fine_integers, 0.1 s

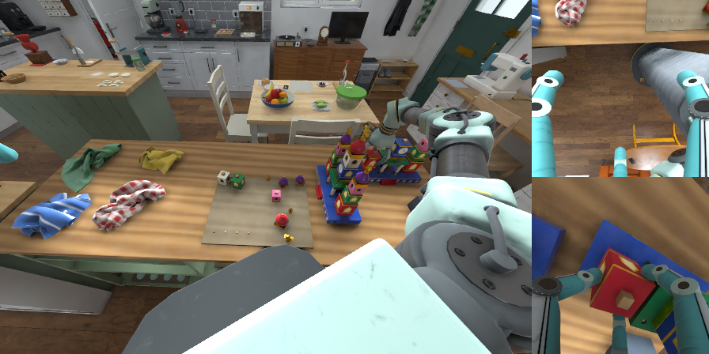R 424 -740 114, 5 -14 -99, -46 -88 10, 58, tips 0 -33 145, 33 19 150, -35 18 150. L 371 258 532, 0 0 -100, 0 -100 0, 142, tips 0 82 147, 71 -41 147, -71 -41 147. Base. Head -26 49. Camera 95 -36 671, 58 -28 -76, -44 -90 0
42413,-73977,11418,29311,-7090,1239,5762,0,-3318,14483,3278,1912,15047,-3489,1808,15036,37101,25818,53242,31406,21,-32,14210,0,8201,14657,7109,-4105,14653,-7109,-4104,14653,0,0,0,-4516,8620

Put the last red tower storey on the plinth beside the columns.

42418,-73745,11594,29309,-7089,1240,4285,0,-2787,14333,2109,1424,14827,-2370,1390,14812,37106,25800,53241,31400,22,-42,14210,0,8201,14657,7110,-4105,14652,-7109,-4104,14653,-3,-2,-2,-4497,8621
